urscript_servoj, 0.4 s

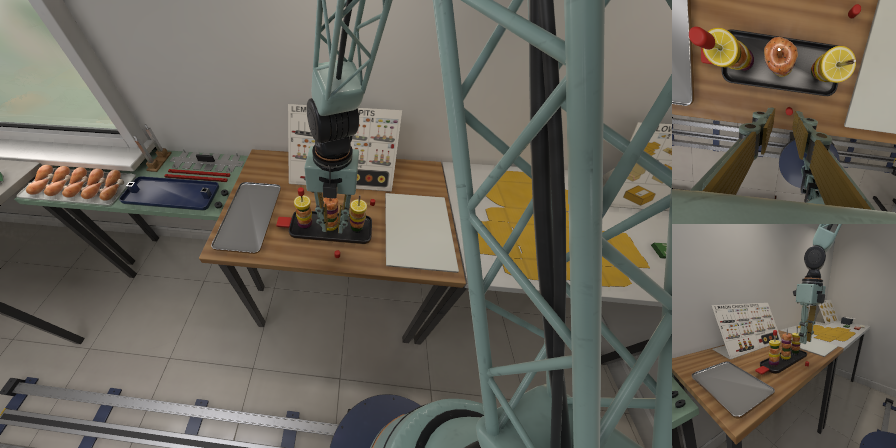R joints -28 33 126 1 21 27, 563 281 152, 1 1 -100, 0 -100 -1, 34. Torso joints 163. Camera 55 218 787, 62 7 -78, 11 -99 0
servoj([-0.4834, 0.5723, 2.2012, 0.0101, 0.3609, 0.4736])
rq_move(206)
set_torso([0.163])

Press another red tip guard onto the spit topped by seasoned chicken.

servoj([-0.4737, 0.6593, 2.2544, -0.0059, 0.2312, 0.4786])
